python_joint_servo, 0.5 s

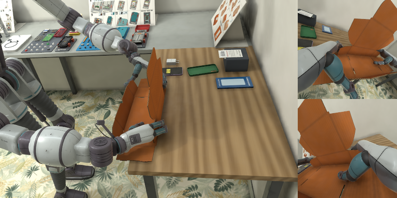R joints 8 14 7 87 90 -45 -25, 624 -218 770, 25 83 -51, 95 -12 27, 67, tips 34 15 153, 30 104 154, 6 101 154. L joints 22 38 -40 97 79 -26 19, 575 47 781, -10 -82 -57, -99 13 0, 119, tips 21 37 138, 30 -159 131, 6 -154 138. Torso joints 551. Base. Camera 748 -985 1531, -12 77 -62, 99 6 -11
right.servo_j([0.139, 0.253, 0.116, 1.518, 1.562, -0.787, -0.431])
right.gripper.move(0.067)
right.move_thumb(0.034, 0.015, 0.153)
right.move_index(0.030, 0.104, 0.154)
right.move_middle(0.006, 0.101, 0.154)
left.servo_j([0.389, 0.665, -0.704, 1.687, 1.370, -0.447, 0.335])
left.gripper.move(0.119)
left.move_thumb(0.021, 0.037, 0.138)
left.move_index(0.030, -0.159, 0.131)
left.move_middle(0.006, -0.154, 0.138)
torso.move(0.551)
base.move(0.000, 0.000, 0.000)

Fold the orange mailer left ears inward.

right.servo_j([0.141, 0.242, 0.120, 1.507, 1.570, -0.780, -0.472])
right.gripper.move(0.068)
right.move_thumb(0.022, 0.014, 0.153)
right.move_middle(0.006, 0.102, 0.154)
left.servo_j([0.402, 0.656, -0.701, 1.676, 1.359, -0.450, 0.349])
left.move_thumb(0.022, 0.014, 0.148)
left.move_index(0.029, -0.139, 0.141)
left.move_middle(0.006, -0.144, 0.139)
